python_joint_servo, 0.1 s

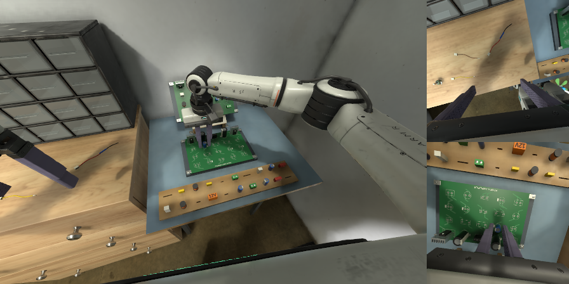R joints 85 11 -89 71 -95 88 -127, 523 -27 892, 0 0 -100, -12 99 0, 25. L joints 89 80 -66 125 -77 109 -133, 330 350 1037, 0 0 -100, 0 -100 0, 128. Torso joints 363. Base. Head -8 49. Camera 147 -11 1329, 65 -9 -75, -14 -99 0
right.servo_j([1.485, 0.188, -1.559, 1.243, -1.650, 1.535, -2.210])
right.gripper.move(0.025)
left.servo_j([1.545, 1.393, -1.145, 2.176, -1.340, 1.900, -2.324])
left.gripper.move(0.128)
torso.move(0.363)
base.move(0.000, 0.000, 0.000)
head.move(-0.140, 0.854)

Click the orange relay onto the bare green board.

right.servo_j([1.497, 0.188, -1.554, 1.246, -1.642, 1.548, -2.207])
left.servo_j([1.545, 1.394, -1.145, 2.178, -1.340, 1.900, -2.324])
